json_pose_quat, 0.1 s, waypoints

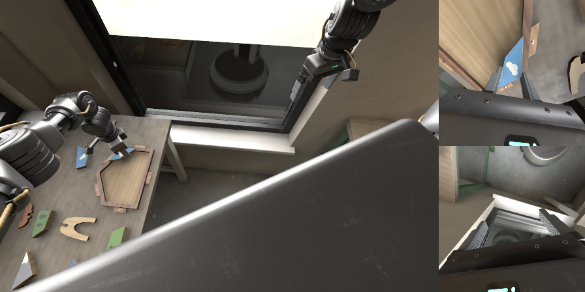R 390 -450 327, 0 0 -100, 0 100 0, 110. L 609 182 40, 0 0 -100, 96 27 0, 39. Base. Camera 109 -26 778, 43 -19 -88, -40 -92 0
{"right": {"position": [0.390, -0.450, 0.327], "rotation": [0.000, 0.000, -1.000, 0.000], "gripper": 0.110}, "left": {"position": [0.609, 0.182, 0.040], "rotation": [0.002, 0.606, 0.796, 0.000], "gripper": 0.039}, "base": [0.000, 0.000, 0.000]}

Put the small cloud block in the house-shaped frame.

{"left": {"position": [0.607, 0.183, 0.036], "rotation": [0.004, 0.610, 0.793, -0.001], "gripper": 0.029}}
